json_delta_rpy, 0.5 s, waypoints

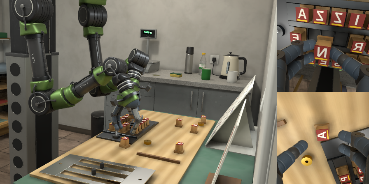R 490 -192 85, -3 0 -100, -97 23 3, 48, tips 0 -33 145, 12 32 146, -12 32 146. L 424 19 98, -1 14 -99, 0 -99 -14, 19, tips 0 18 145, 12 -19 146, -12 -18 146. Base. Camera 937 -1173 442, -37 91 -19, 92 39 5

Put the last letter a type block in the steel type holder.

{"right": {"position": {"x": -1.8, "y": 0.1, "z": -29.8}, "rotation": {"roll": 0.7, "pitch": -0.1, "yaw": 0.0}, "grip": 0.27, "thumb": {"thumb_x": 0.0, "thumb_y": 8.3, "thumb_z": 0.1}, "index": {"index_x": 0.0, "index_y": -8.1, "index_z": 0.0}, "middle": {"middle_x": 0.0, "middle_y": -6.4, "middle_z": 0.0}}, "left": {"position": {"x": -1.1, "y": -1.2, "z": -31.5}, "rotation": {"roll": 0.5, "pitch": 0.3, "yaw": 0.0}, "grip": 0.03, "thumb": {"thumb_x": 0.0, "thumb_y": -11.4, "thumb_z": -4.6}, "index": {"index_x": 0.0, "index_y": 9.5, "index_z": -3.4}, "middle": {"middle_x": 0.0, "middle_y": 9.5, "middle_z": -3.4}}, "base": {"forward": 0.1, "left": 0.0, "turn_left": 0.0}}
